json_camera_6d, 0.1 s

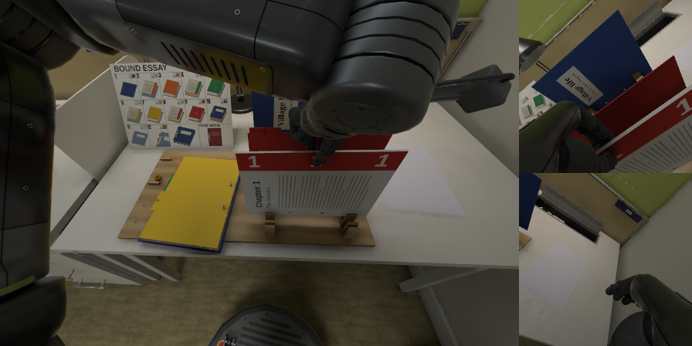R 532 -12 131, 4 64 76, 22 -75 62, 96, tips 15 -12 123, 21 106 124, 4 106 125, -13 107 122, -28 104 102. L 105 -29 342, 4 63 78, -5 78 -62, 0, tips 15 -39 124, 24 -54 126, 6 -55 125, -10 -41 57, -21 -41 52. Base. Head 13 40. Camera 498, -4 -65 -76
{"right": {"position": [0.532, -0.012, 0.131], "rotation": [-0.975, -0.142, 0.169, 0.218, -0.752, 0.622], "gripper": 0.096, "thumb": [0.015, -0.012, 0.123], "index": [0.021, 0.106, 0.124], "middle": [0.004, 0.106, 0.125], "ring": [-0.013, 0.107, 0.122], "little": [-0.028, 0.104, 0.102]}, "left": {"position": [0.105, -0.029, 0.342], "rotation": [0.998, 0.008, -0.063, -0.045, 0.780, -0.624], "gripper": 0.000, "thumb": [0.015, -0.039, 0.124], "index": [0.024, -0.054, 0.126], "middle": [0.006, -0.055, 0.125], "ring": [-0.010, -0.041, 0.057], "little": [-0.021, -0.041, 0.052]}, "base": [0.000, 0.000, 0.000], "head": [0.222, 0.694]}

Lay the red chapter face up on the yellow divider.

{"right": {"position": [0.531, -0.012, 0.131], "rotation": [-0.975, -0.141, 0.170, 0.218, -0.753, 0.621], "gripper": 0.096, "thumb": [0.015, -0.012, 0.123], "index": [0.021, 0.106, 0.124], "middle": [0.004, 0.106, 0.125], "ring": [-0.013, 0.107, 0.122], "little": [-0.028, 0.104, 0.102]}, "left": {"position": [0.062, -0.049, 0.322], "rotation": [0.998, 0.007, -0.063, -0.047, 0.757, -0.651], "gripper": 0.000, "thumb": [0.017, -0.058, 0.116], "index": [0.021, -0.044, 0.122], "middle": [0.005, -0.047, 0.121], "ring": [-0.010, -0.042, 0.057], "little": [-0.021, -0.041, 0.051]}, "base": [0.000, 0.000, 0.000], "head": [0.224, 0.694]}
